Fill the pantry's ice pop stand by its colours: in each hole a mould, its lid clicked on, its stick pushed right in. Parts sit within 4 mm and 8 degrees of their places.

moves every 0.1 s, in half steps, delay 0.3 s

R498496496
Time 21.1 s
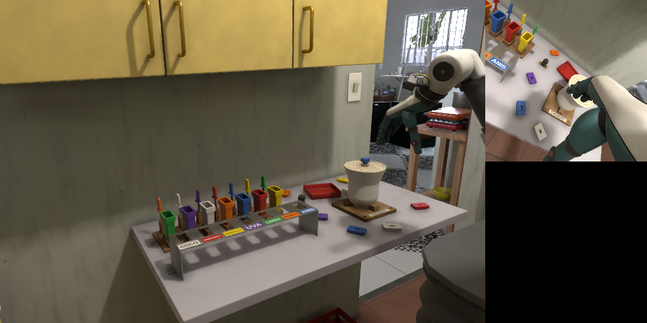C517 R599558478500600500454500589096t515488623i521606624m504606625r487607622l472604602e657569436

hold
Ri501500500r500489501l500498501
Ri502500500m501500500r500458494l502476507
Rm502500500r502437467l506446496
Rm502500500r503451448l507440468
Ri501500500l505464455
Rl501490466
R498498499l500501485
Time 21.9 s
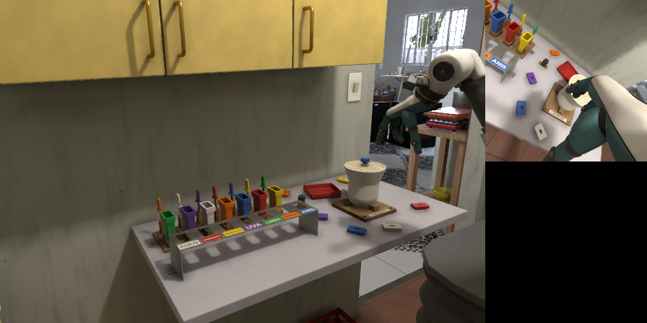C517 R599558478500600500454500589096t515488623i523606624m506606625r489542589l477548596e657569436

Rr500500498
Rr500501496l500501497
R497498495499500502500r500501496
R492502494497498503500r500500498
R488506490493498505500r500500499
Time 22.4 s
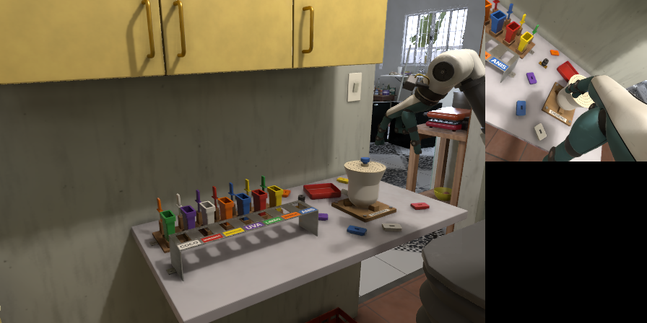C517 R599558478500600500454500589096t515488623i524605624m506606625r490539569l479539561e657569436

R482510487489496507500
R479514485485496511500
R476518482481496513500
R471520478479496516500
R467522475476494516500
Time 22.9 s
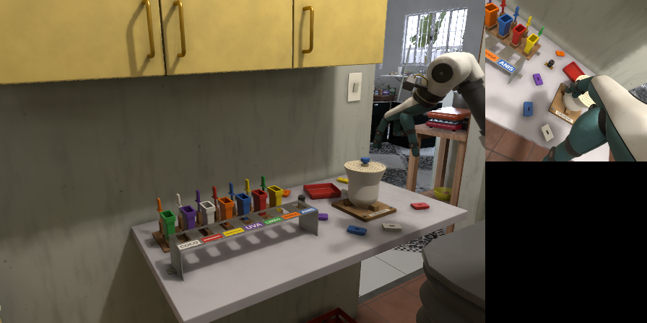C517 R595561475494599491452505587096t515488623i524605624m506606625r490540566l478539559e656570435

R462524471472494521500
R460524467468494523500
R457522464463496526500
R457520461458498528500
R455518460454500530500
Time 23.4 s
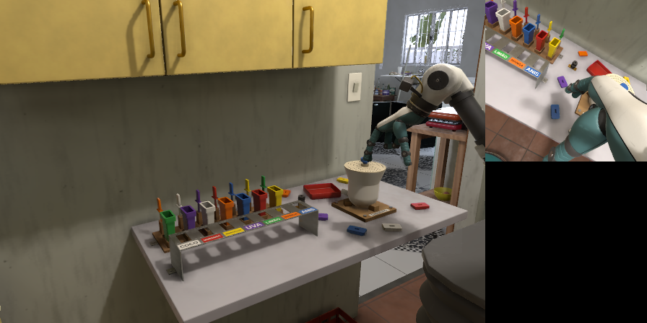C517 R587567469481594472447515583096t515488623i524605624m506606625r490540566l478539559e655574432

R455514460450500531500
R455508460446502533500
R456500463444506536500
R457488467441510539500
R460472477438514542500
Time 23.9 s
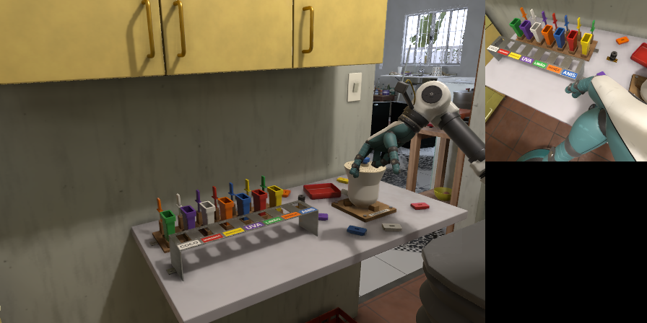C517 R576570459461569439441531574096t515488623i524605624m506606625r490540566l478539559e652579426

R463452488437518547500
R469430500438524552500
R480410512441530555500
R494394523441532555500
R507384529444530555500
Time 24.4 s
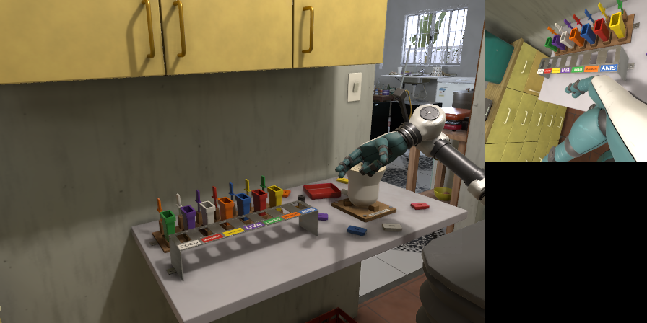C517 R566560455437515424435543563096t515488623i524605624m506606625r490540566l478539559e650584419

R522380536441528555500
R536382541438526558500
R551390548433522558500
R564400554429518560500
R575414560424514559500
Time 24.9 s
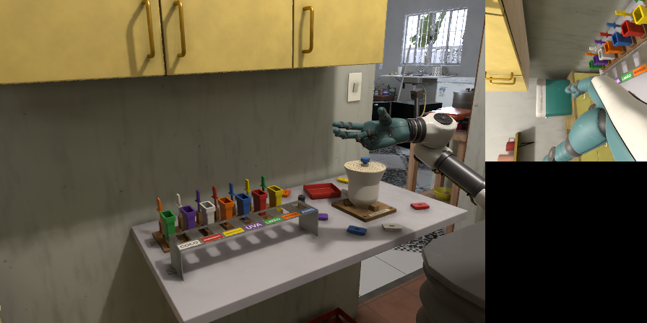C517 R568532464429451450430542558096t515488623i524605624m506606625r490540566l478539559e652587414

R584432565423510561500
R590450570419506562500
R593472573416502563500
R592492574413498563500
R587514573413496563500
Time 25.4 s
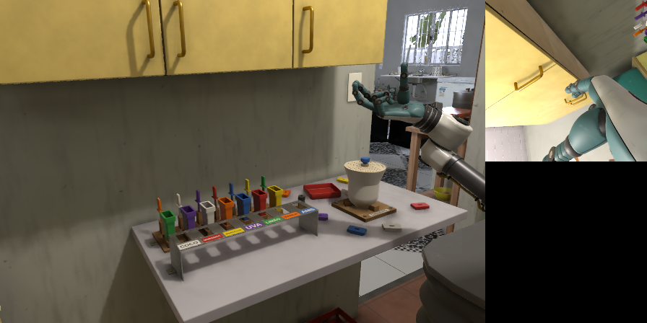C517 R588512481462408502416536541096t515488623i524605624m506606625r490540566l478539559e655590408

R578532568413494563500
R569548564413492563500
R562556557412488564500
R553558549415484564500
R543548539420480561500
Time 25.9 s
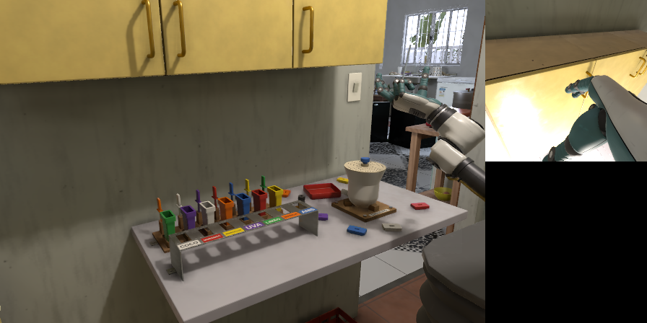C517 R610518502505425566402510519096t515488623i524605624m506606625r490540566l478539559e659591403

R534538531427480556500
R526528522433482551500
R521524515439486548500
R518520510441488545500
R515518504443492543500
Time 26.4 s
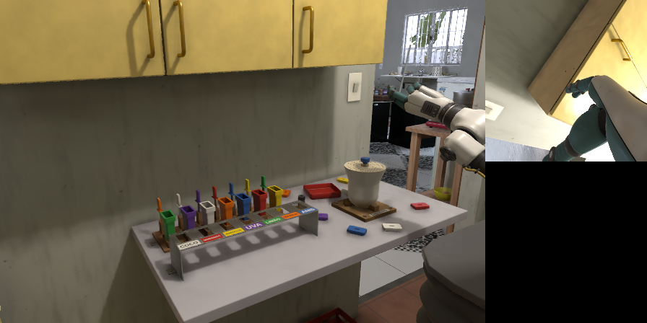C517 R621533513514486598405471510096t515488623i524605624m506606625r490540566l478539559e670587406

R513516500442494541500
R511518496444498539500
R511520493444502536500
R512528489442508535500
R515534489442512532500
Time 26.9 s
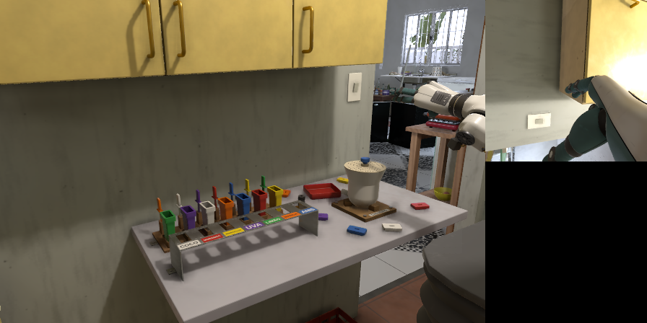C517 R625540514504536593419447524096t515488623i524605624m506606625r490540566l478539559e684577412

R519544487442520529500
R524554487441524526500
R527560483445528522500
R530562483449530517500
R528562482453530513500
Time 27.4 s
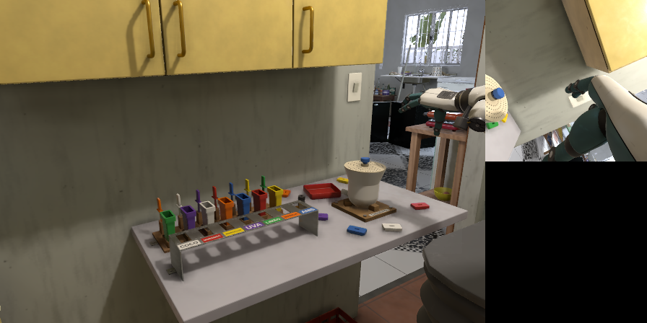C517 R629552511498575566438447559096t515488623i524605624m506606625r490540566l478539559e692569415

R524558481457530511500
R522554480461528509500
R521550478465526507500
R519544477468524504500
R516538477471522504500
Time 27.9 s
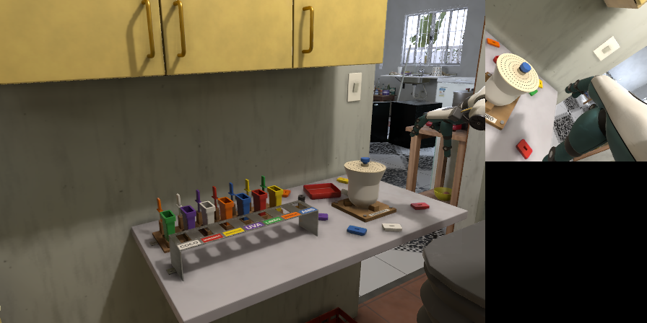C517 R637569505500595531464471589096t515488623i524605624m506606625r490540566l478539559e692569415

R514532478475520502500
R511528478477516502500
R508524481480514502500
R509518484484512500500
R506514487487510500500
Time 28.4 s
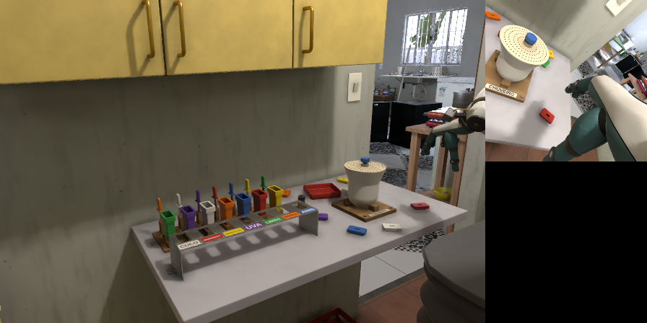C517 R641577499500599511479490597096t515488623i524605624m506606625r490540566l478539559e690570415

R503508490492508501500
R501504493494506500500
R500500494
hold
hold
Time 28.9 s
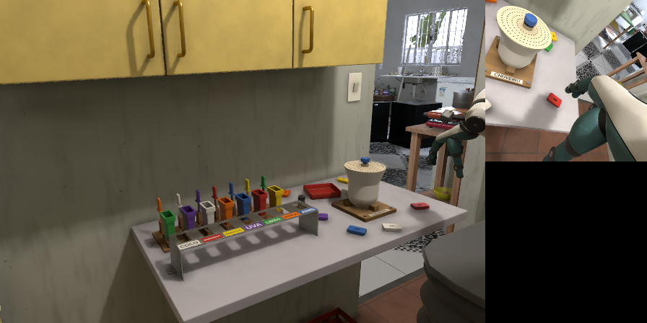C517 R643581496500600500487500599096t515488623i524605624m506606625r490540566l478539559e690571415

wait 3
R496496499
R496494499
hold
R497496497
hold
hold
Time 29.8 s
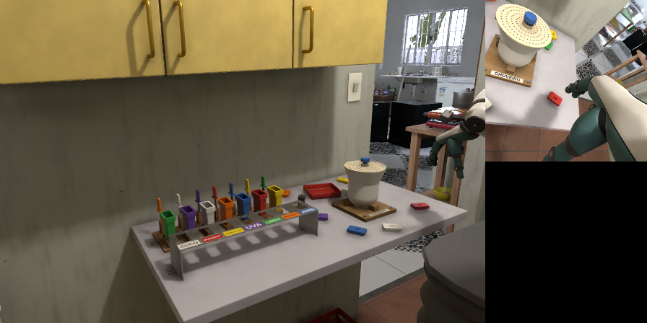C517 R643581496500600500487500599096t515488623i524605624m506606625r490540566l478539559e689571415

B500501502
B502508510
B505519523
R491496498498500499500 B508531538
B510542551
B512551562
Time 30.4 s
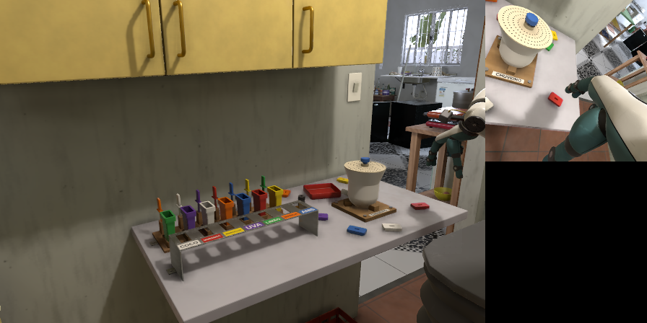C517 R639581496500600500485500599096t515488623i524605624m506606625r490540566l478539559e684572417

R492498501 B513558570
B514561575
B514562577
B513561575
B512557570
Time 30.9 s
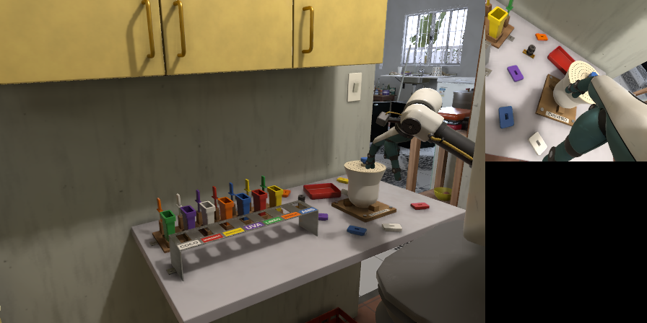C517 R582581492500600500465500594096t515488623i524605624m506606625r490540566l478539559e640572425

B511551562
B510542552
B508532540
B505520526
B502509512
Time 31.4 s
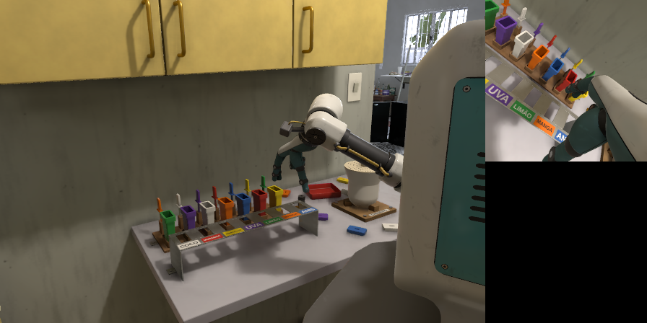C517 R519581472501600500443501582096t515488623i524605624m506606625r490540566l478539559e595571422

hold
hold
hold
hold
hold
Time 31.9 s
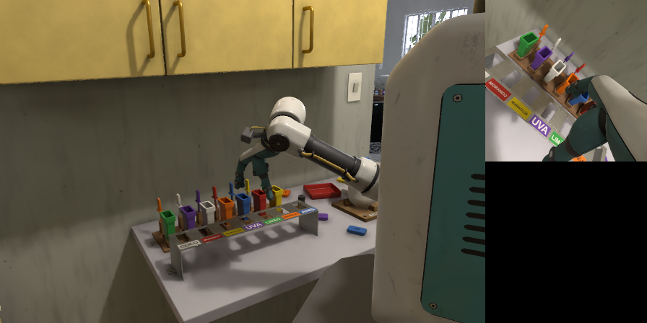C517 R504581465500600500437500578096t515488623i524605624m506606625r490540566l478539559e586571420

hold
hold
hold
R506502515t500505501i500493501m500494500
R509506533500502500500t500512501i500485501m500488500
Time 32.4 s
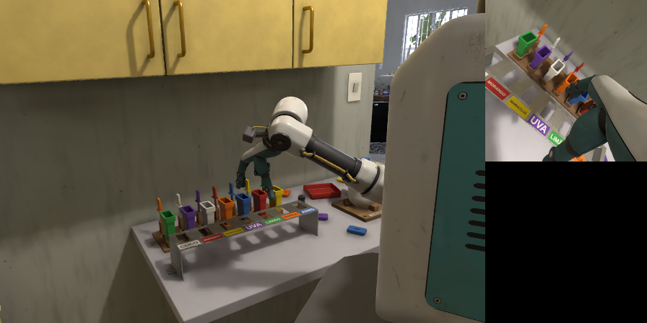C517 R504581464500600500437500578096t515488623i524605624m506606625r490540566l478539559e585572420

R517514561500506500500t500513501m500488500
R523518582500508500500t500506500i500496500m500495500
R530524601502508501500t500505500i500499500m500495500
R532524608502510501500t500504500i500498500m500498500
R534526609502510501500t500511501i500493500m500495500r500501498l501500498
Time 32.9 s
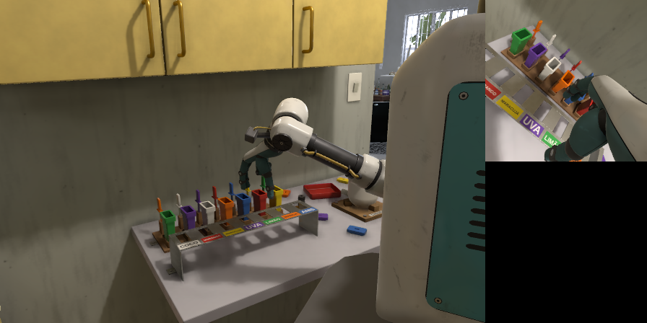C517 R507583472500600500439501579078t515500624i524591625m506594625r490540566l478539559e590566424

R532526611502510501500t500504500i500499500m500498500r500501500l501500500
R532526611503510500500t500498500m500499500r500500501
R531526609501510498500i500503500l500500501
R532526605501510498500
R530524601502510501500
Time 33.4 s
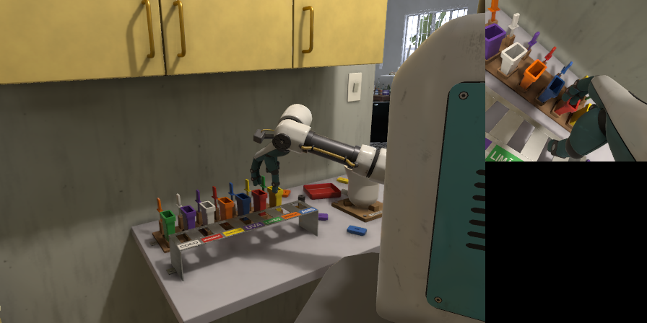C517 R515590499500600499445500584066t515508625i524588626m506590625r490541565l479539559e587562428

R524520580
R518512557503504500500
R508506528
hold
hold
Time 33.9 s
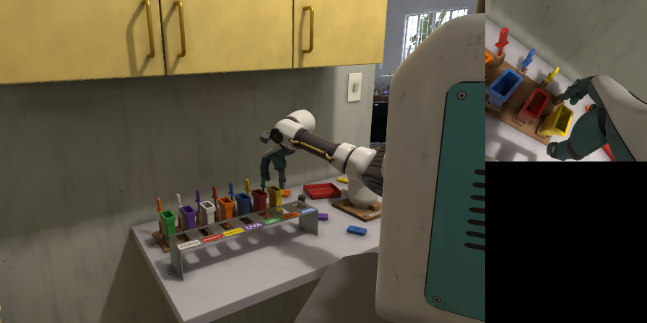C517 R522596522499600499451500587071t515504625i524590626m506590625r490540566l479539559e572560432

hold
R500496497
R500498497t500504500i500496500m500495500
R500510497500502500500
R500522494t500504500i500496500m500495500
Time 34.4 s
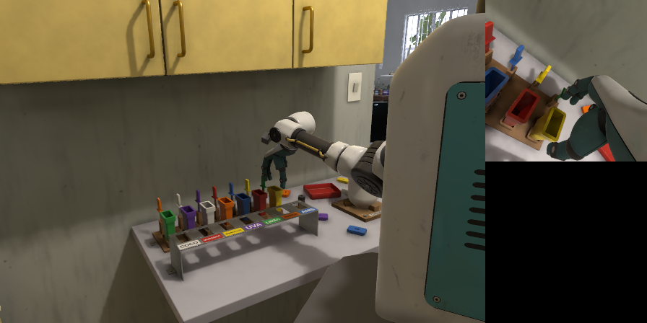C517 R522597525500600500452500588071t515504625i524590626m506590625r490540566l479539559e570559432

R500530494t500503500i500496500m500495500
R501526496t500503500i500496500m500495500
R503518497500500500500t500503500i500495500m500495500
R503508497t500504500i500495500m500495500
Rt500504500i500495500m500495500
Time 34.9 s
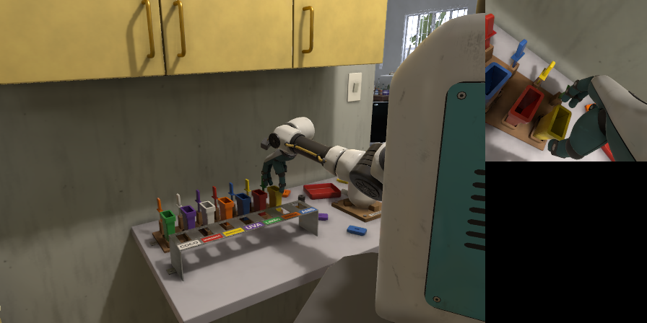C517 R522603525500600500453500588058t515509625i524583626m506582625r490540566l479539559e569561431

Rt500504500i500495500m500495500
Rt500499500i500495500m501500500
Rt500501500i500499500m500499500
Rt501515498i499494499m500493498r500500498l500500499
R501492496t502530494i499488498m499486496r500500497l500500497
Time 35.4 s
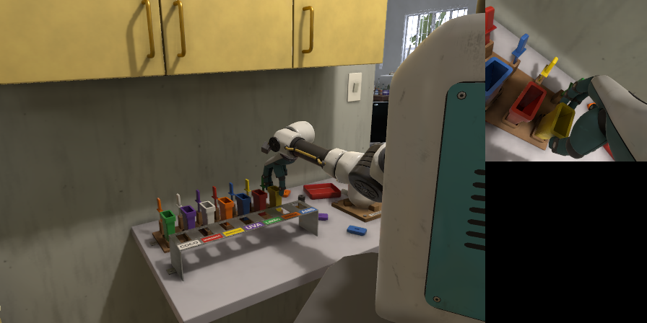C517 R522604525500600500453500588051t515511625i524577626m506577626r490540566l479539559e569561431

R501478496t503538490i498482496m499482494r500500497
R501460496r500500497l501501497
R502432494t502538489i498479495m500479493r500500497
R506410490r500500497l501501498
R519402469r500500497l500500498
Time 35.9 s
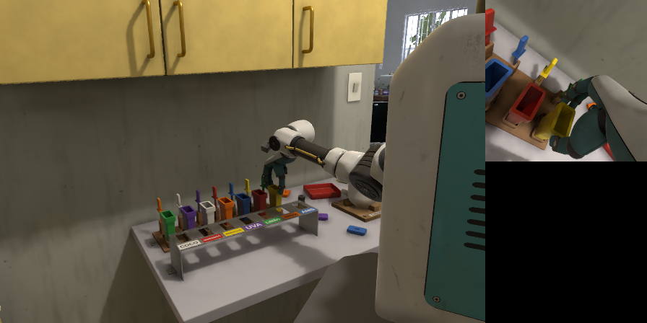C517 R522601525500600500452500588047t516514624i523576625m506576625r490540563l479540556e569560431

R528410442
R517426418r500501497l500500498
R493440403
R460462401
R436478405r499501499l500501499
